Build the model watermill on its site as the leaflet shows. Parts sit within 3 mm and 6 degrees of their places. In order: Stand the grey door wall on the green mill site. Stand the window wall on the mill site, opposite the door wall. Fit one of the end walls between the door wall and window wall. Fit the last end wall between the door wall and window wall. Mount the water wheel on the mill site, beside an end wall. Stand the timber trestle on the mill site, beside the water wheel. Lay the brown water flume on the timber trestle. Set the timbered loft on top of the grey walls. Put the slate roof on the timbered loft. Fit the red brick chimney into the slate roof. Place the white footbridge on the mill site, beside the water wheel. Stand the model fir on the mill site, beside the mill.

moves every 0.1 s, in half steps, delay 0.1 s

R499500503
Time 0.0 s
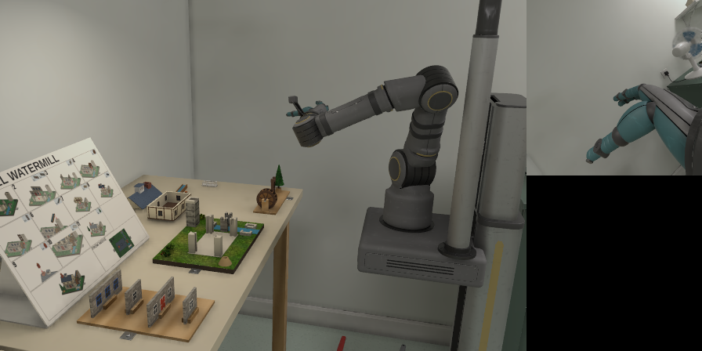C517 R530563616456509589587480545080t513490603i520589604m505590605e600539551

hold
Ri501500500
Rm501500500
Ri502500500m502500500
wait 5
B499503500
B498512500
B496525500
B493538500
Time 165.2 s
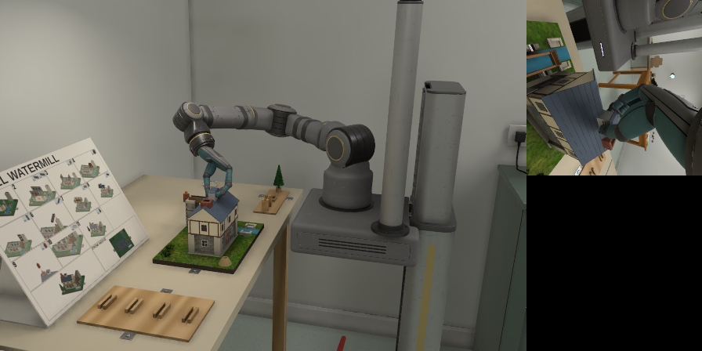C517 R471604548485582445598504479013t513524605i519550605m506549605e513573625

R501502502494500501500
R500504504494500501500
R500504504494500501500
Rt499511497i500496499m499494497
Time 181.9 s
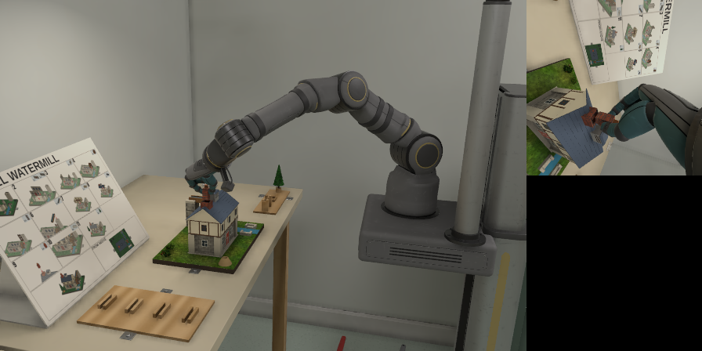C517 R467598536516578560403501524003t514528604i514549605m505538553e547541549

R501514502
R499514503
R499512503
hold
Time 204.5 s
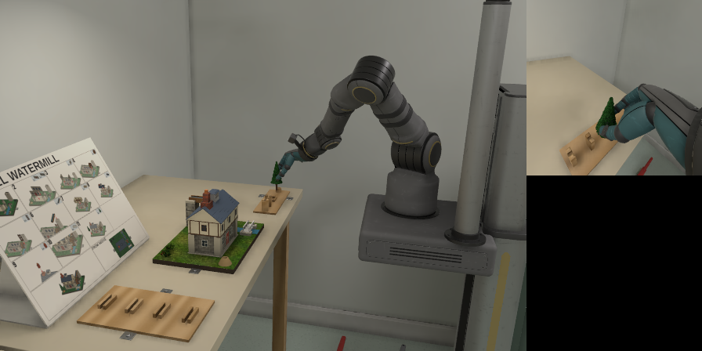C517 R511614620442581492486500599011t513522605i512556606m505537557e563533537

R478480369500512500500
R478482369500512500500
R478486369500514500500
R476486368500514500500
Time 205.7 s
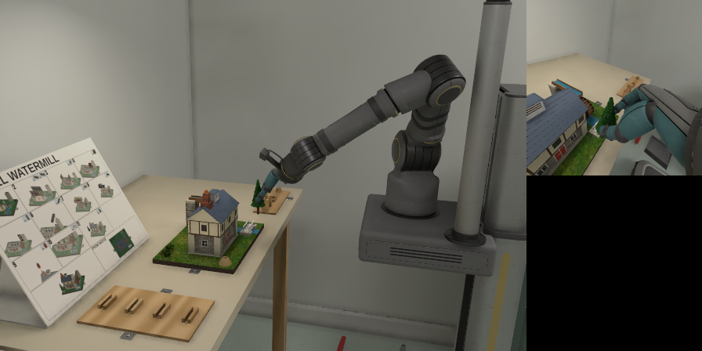C517 R497608552442581508512500599011t513522605i512556606m505537557e591532522

R453518381498514501500
R447526388497514499500
R442538406499512498500
R439546429499508498500
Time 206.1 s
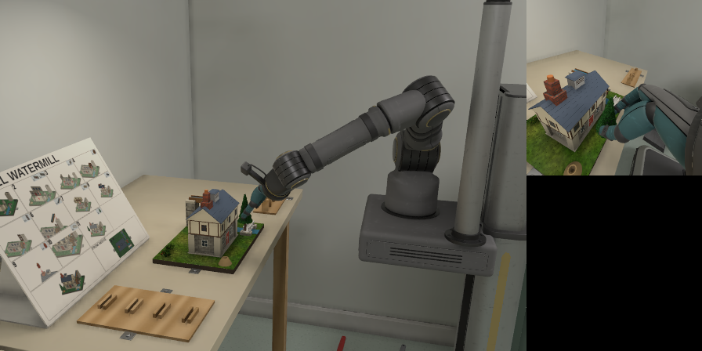C517 R490610530443581513521500598011t513522605i512556606m505537557e583543514

R449546460498504501500
R462536484
R479520498
hold
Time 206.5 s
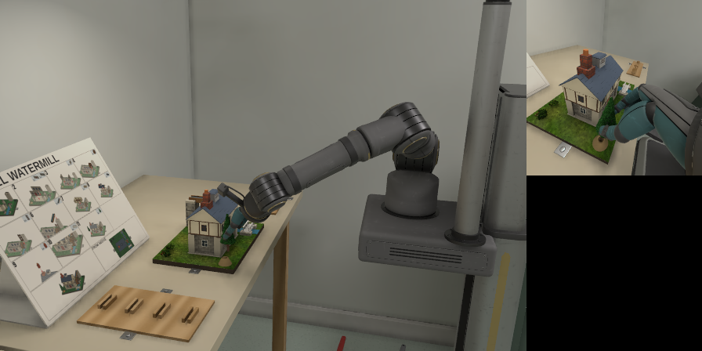C517 R481618521444581515526500597011t513522605i512556606m505537557e572555511

hold
R499500503500500500500
hold
hold
R500504500502498499500t499505499i501495499
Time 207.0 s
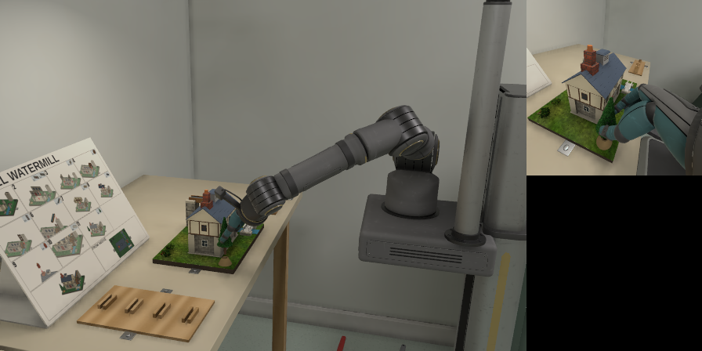C517 R479620521443581515526500597011t513522605i512556606m505537557e571556511

R500510500504498498500t499504499i501496499
R500516500t499503499m500500501
R500516500t500503499i500497499
R500516500m500500502
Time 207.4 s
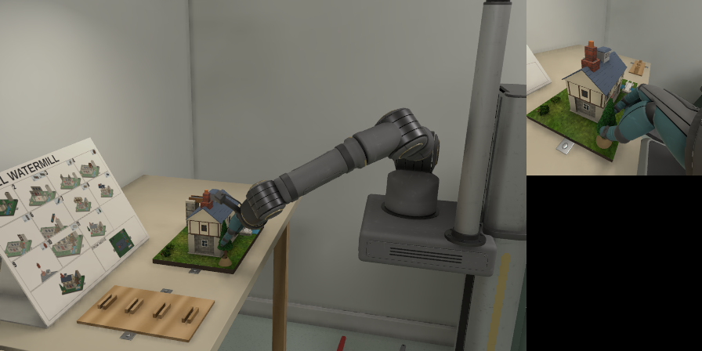C517 R480622521444581516525498597012t511522605i513556606m505537557e571557511

R501514502500500500500t501503500
R499516503
R499514503t501502500i501498500m500500501
R499510503
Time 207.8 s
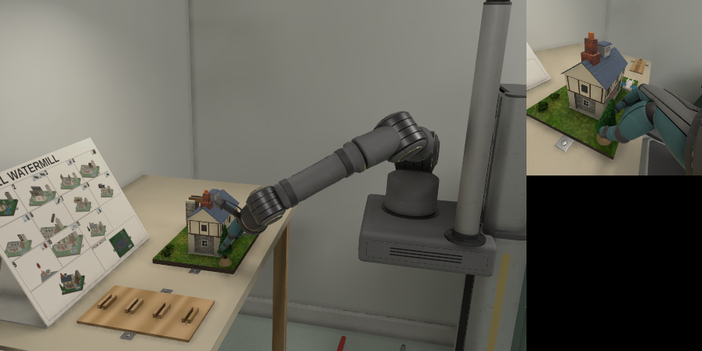C517 R480624520444581516525498597012t512522605i512556605m505537559e570559510

Rm500500501
hold
Rm500500501
hold
hold
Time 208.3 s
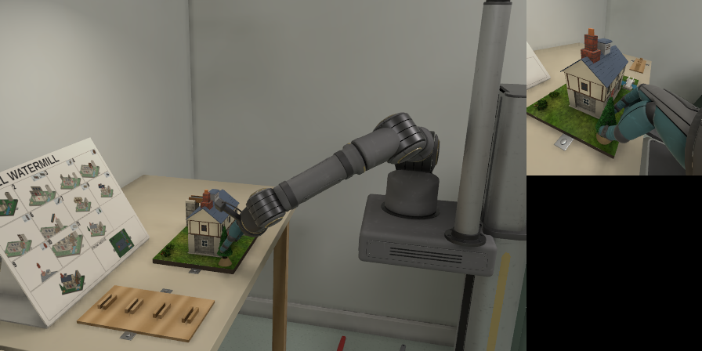C517 R480625521444581516525498597012t513522605i513557606m505537560e570559510

Rt500501500i500499500
Rt500499500i500501500
Rt500498500i500502500
Rt500497500i500502500m500500499
Rt500497500i500503500
Rt500495500i500505500m500500501
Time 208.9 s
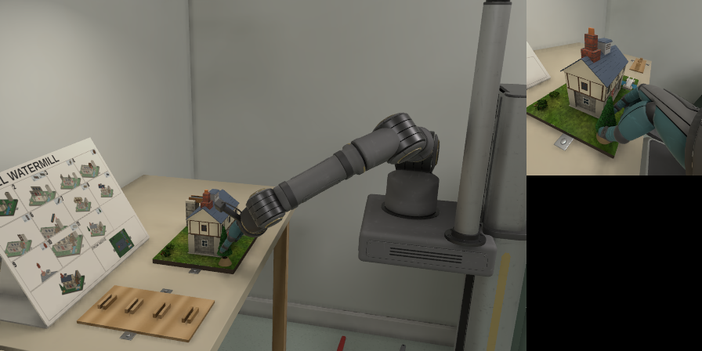C517 R480625521444581516525498597015t513519605i513559606m505537560e570559510

Rt500490500i500510500
Rt500492500m500500502
hold
Ri499502499m500500501
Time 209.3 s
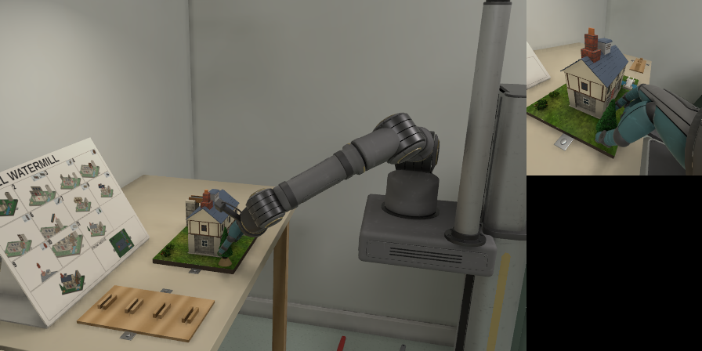C517 R479625521444581516525498597028t513511605i513568606m505537561e570559510

Rm500500501
R501496502
R508486499
R518472496
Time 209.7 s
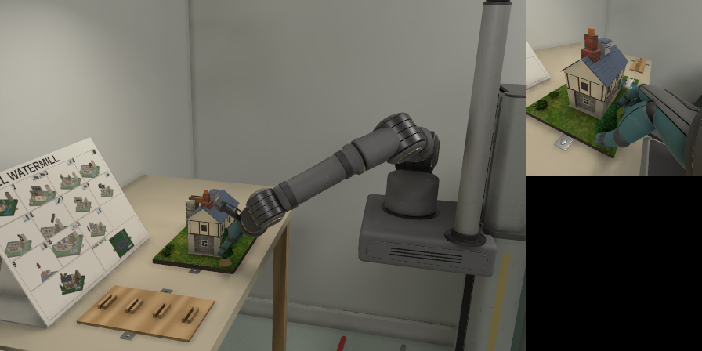C517 R480625521444581516525498597030t513510605i512569605m505537562e570559510

R528460494
R531454495
R530450493
R528444494
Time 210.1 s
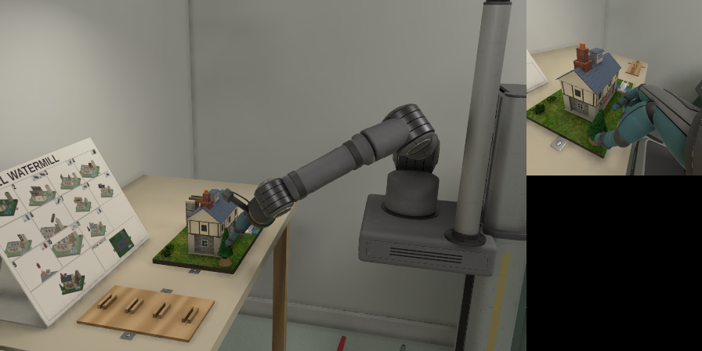C517 R484618519444581516525498597030t513510605i512569605m505537562e574555510

R530426493
R530408493
R531396495
R528398494
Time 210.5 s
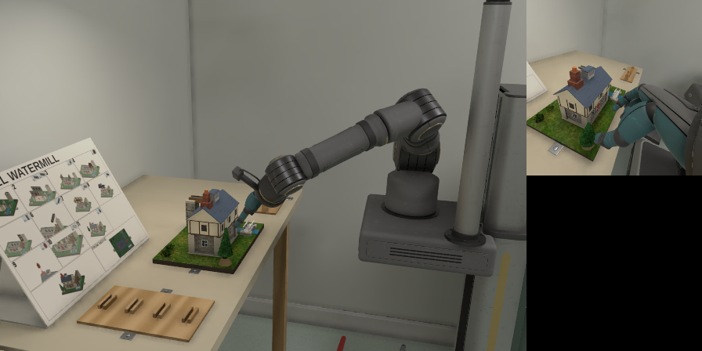C517 R489605518444581516525498597030t513510605i512569605m505537562e580547512

R524416496
R517438499
R509466500
R503484501
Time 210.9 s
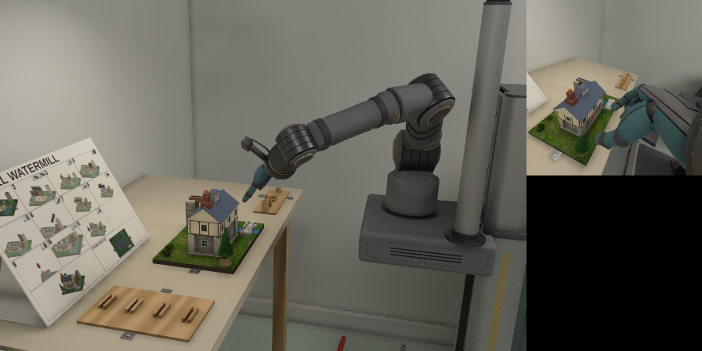C517 R494591517444581516525498597030t513510605i512569605m505537562e585540516

hold
hold
hold
R496516502
R492534501502500499500
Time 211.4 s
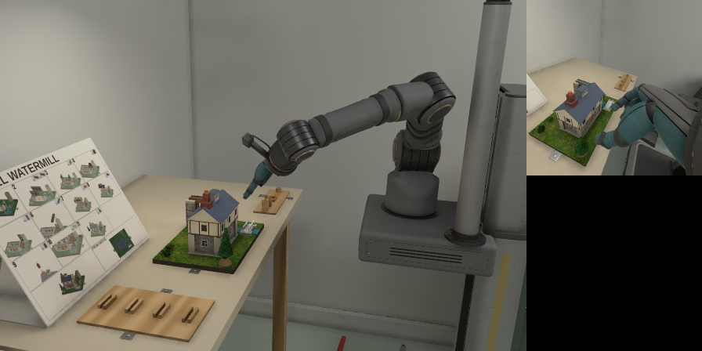C517 R494590516444581516525498597030t513510605i512569605m505537562e585539516

R486560502504500498500
R481578502505500498500
R479588503
R477584504504502498500
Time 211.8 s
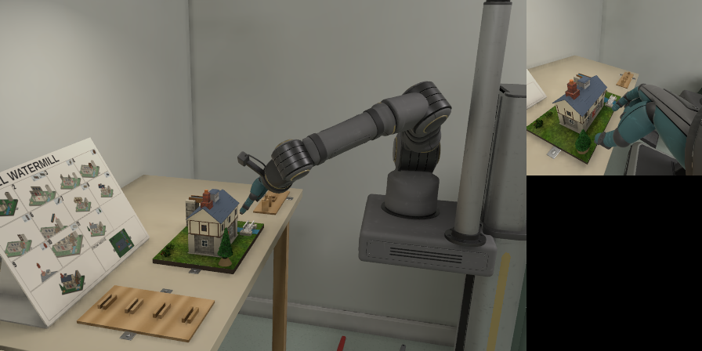C517 R491603516445581518525495597030t513510605i512569605m505537562e581546512

R481568506
R485548505
R493526503
R497510503
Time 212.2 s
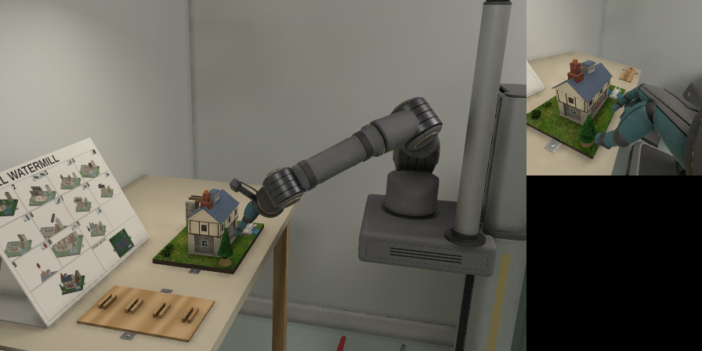C517 R488612517445581520526494596030t513510605i512569605m505537562e578551510

hold
hold
hold
R489510505498498501500
R480524509496498502500
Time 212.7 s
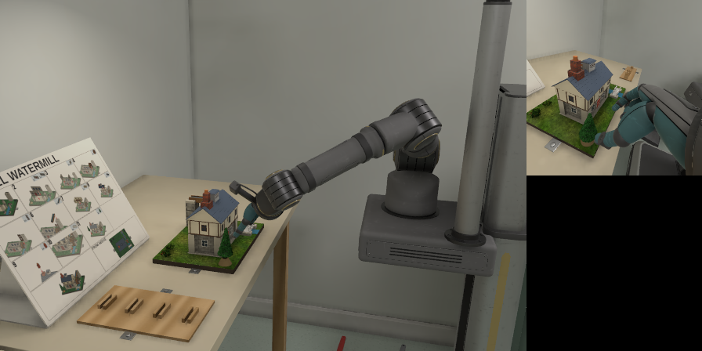C517 R488613517445581520526494596030t513510605i512569605m505537562e577552510

R473536512494500501500
R473540512494500501500
R473536512
R476532511
